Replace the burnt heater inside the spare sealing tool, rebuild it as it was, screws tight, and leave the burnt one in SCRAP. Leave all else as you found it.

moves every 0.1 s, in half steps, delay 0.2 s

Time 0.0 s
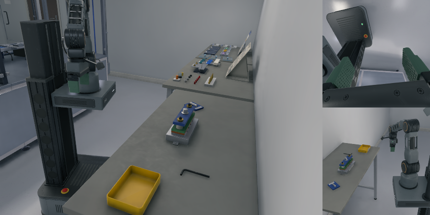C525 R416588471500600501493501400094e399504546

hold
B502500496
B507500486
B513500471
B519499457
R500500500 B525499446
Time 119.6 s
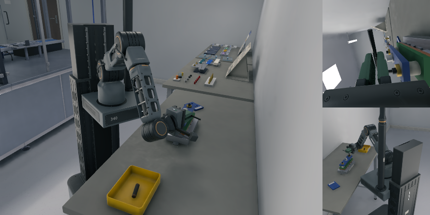C525 R530601449567501574500600499017e470539464

R499500502490500507500
R499500502475500521500
R499500502457500540500
R499502502439500555500
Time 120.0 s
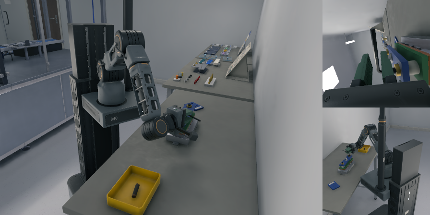C525 R530601449567513574492599490020e469536467

R500502500426500565500
R498500499421500569500
R496500498421500571500
R496500498422500568500
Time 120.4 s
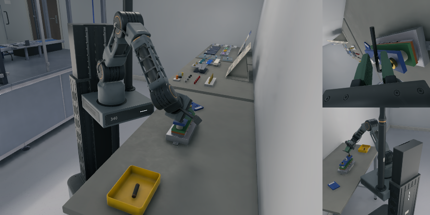C525 R529602450544574550450567445020e467519484

R499498497434500557500
R501498498449500543500
R501500498469500525500
R500500500488500512500
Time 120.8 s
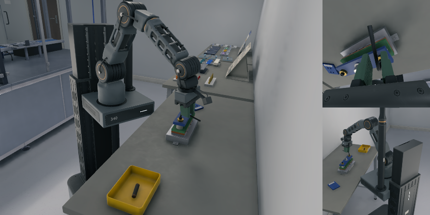C525 R529602449505600505433507426020e470514497

hold
hold
R499502502500500500500
hold
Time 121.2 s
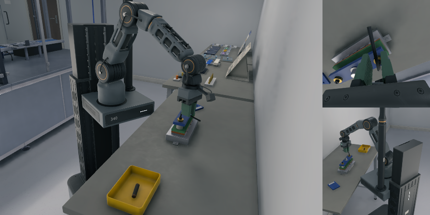C525 R529601449500600500433500426020e471514498

hold
hold
R498502499505502504500
R496504498509502509480
R496504498507500508500
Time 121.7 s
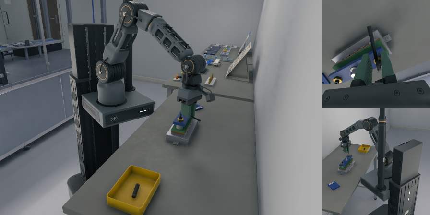C525 R529602449500600500433500426020e471514497

hold
hold
hold
hold
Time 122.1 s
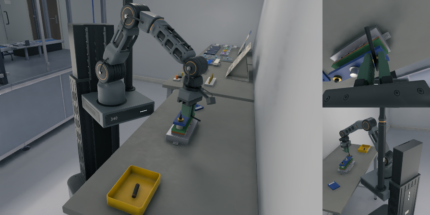C525 R528602449495600504433500426006e472515496

hold
hold
R493500497495532496500
R484498492491564491500
R480498491492584494500
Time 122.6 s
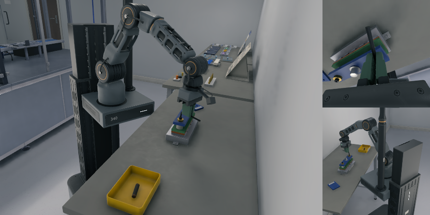C525 R528602449497600503426500433005e471515497

R477500492498594499500
R476502495502596501500
R475502497502594501500
R478502501503584499500
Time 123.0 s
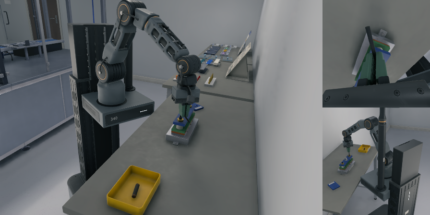C525 R523602447500600499400500494005e467512498

R481502502503570499500
R488502503502550501500
R493502501502530501500
R500500500500496500500
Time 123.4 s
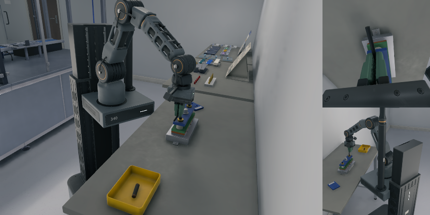C525 R520602448500600499409501540006e465511499

hold
hold
hold
hold
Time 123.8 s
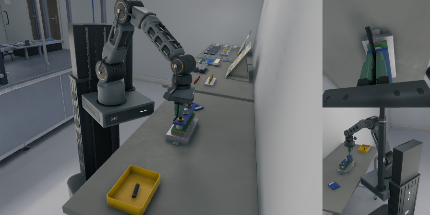C525 R520602448500600499407501537005e465511499

R502500496502490501500
R504502495502480501500
R504500495502484501500
R501494498
R500480500
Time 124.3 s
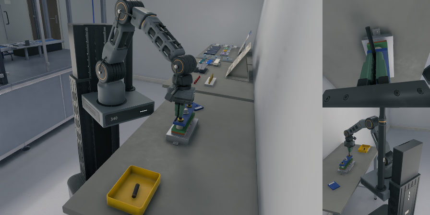C525 R520602448500600500404500529005e466512498

R504464506498496499500
R516458527498482499500
R529462551500464500500
R540472567500442500500
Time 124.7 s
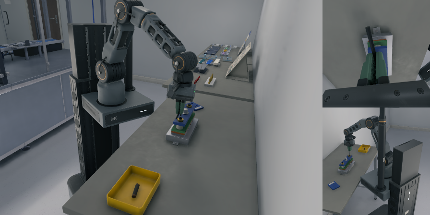C525 R521597449500600500403500525005e464510501

R542480575500422500500
R542490577502412501500
R541496574502410501500
R541502572500410500500
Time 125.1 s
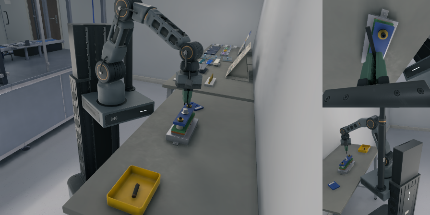C525 R530591464500600500403500476005e465508508

R542508575500416500500
R540520571500434500500
R534530560500456500500
R521534536501478498500
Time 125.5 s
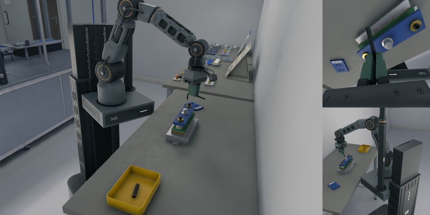C525 R539592480500600500438500421005e468509512

R507530514501494498500
R499518502
hold
hold
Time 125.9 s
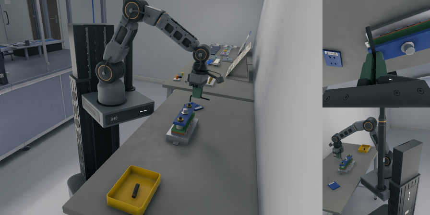C525 R543599487500600500451500413005e472510512

R500500500
R500504500502498501500
R499508502
R500510500500498500500
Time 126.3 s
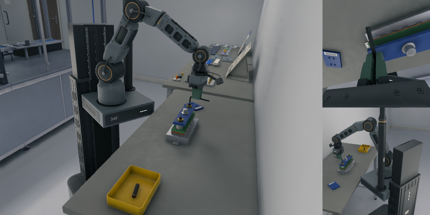C525 R543599487500600500451500413005e472511512

R500510500
R500510500
hold
hold
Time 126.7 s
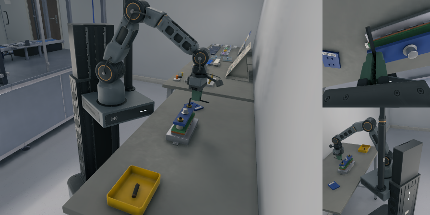C525 R543602487500600501452500412005e473511512

R498500499500506500500
R494500493500532500500
R491500487500560500500
R484500486500580500500
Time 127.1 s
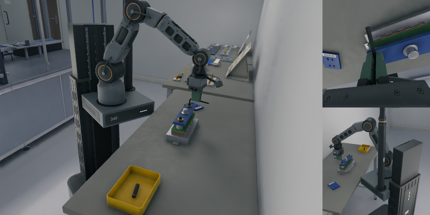C525 R542602487500600500443500418005e473511512

R480502486499594502500
R476502489501596503500
R477502492502592501500
R479502497502584501500
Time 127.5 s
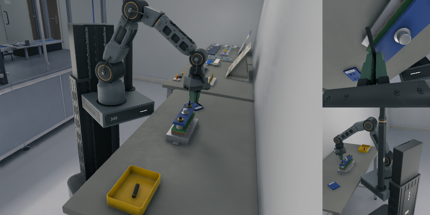C525 R538602484500600500404500471005e470510511

R482502501500572500500
R488502501502548501500
R494502499502528501500
R500500500500498500500
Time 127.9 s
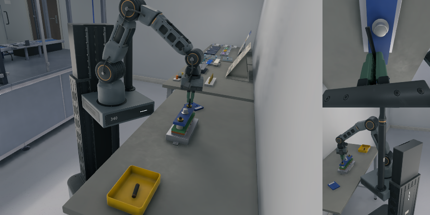C525 R535602484500600499402500518005e468509512

hold
hold
hold
hold
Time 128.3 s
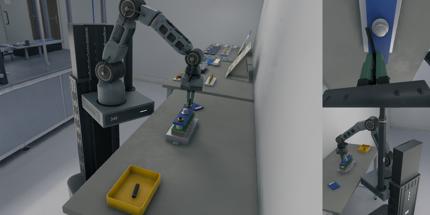C525 R535602484500600499401500515005e468509512

R503500497502490501500
R506500496502478501500
R503500497500482500500
R501496498
R499482497
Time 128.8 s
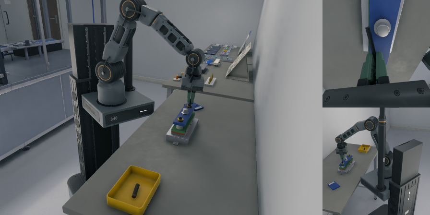C525 R536602484500600501400499506005e468509512

R500470491
R498470471498496499500
R495478445497492501500
R493488411493482501500
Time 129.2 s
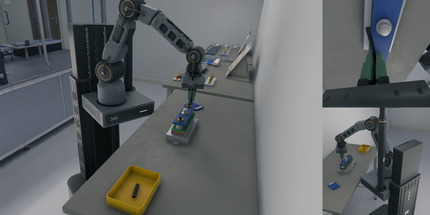C525 R536598482500600500400500504005e467509511

R490500388489468504500
R490510374483454508500
R488518369480444510500
R488524369478438514500
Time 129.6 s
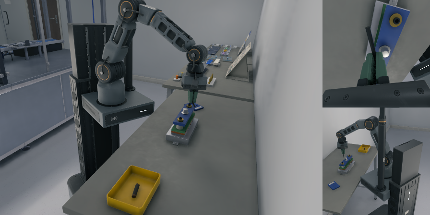C525 R534596461498600494401497485005e470512504

R487528371477434520500
R489534371479432526500
R488540373482434529500
R488550378485442528500
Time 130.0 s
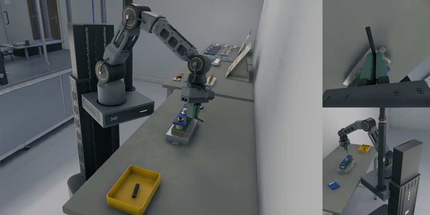C525 R531601432493597477421480442005e476520492

R490558385488452525500
R491564405491464520500
R495568429493476515500
R499560460496486509500
